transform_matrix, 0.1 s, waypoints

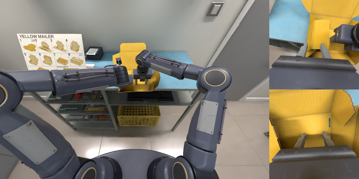R 567 -47 16, 18 0 -98, 2 -100 0, 56. L 503 69 90, 64 5 -76, 7 -100 0, 43. Base. Head 0 49. Camera 50 0 535, 66 0 -75, 0 -100 0
right matrix: 0.983 0.020 0.185 0.567 0.020 -1.000 0.005 -0.047 0.185 -0.001 -0.983 0.016; gripper: 0.056
left matrix: 0.762 0.072 0.644 0.503 0.055 -0.997 0.048 0.069 0.646 -0.001 -0.764 0.090; gripper: 0.043
base: 0.000 0.000 0.000
head: -0.002 0.849

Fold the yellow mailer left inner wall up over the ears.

right matrix: 0.984 0.029 0.176 0.566 0.028 -1.000 0.006 -0.047 0.176 -0.001 -0.984 0.009
left matrix: 0.764 0.064 0.642 0.503 0.052 -0.998 0.038 0.076 0.643 0.005 -0.766 0.054; gripper: 0.088
base: -0.001 -0.001 0.000
head: -0.016 0.851
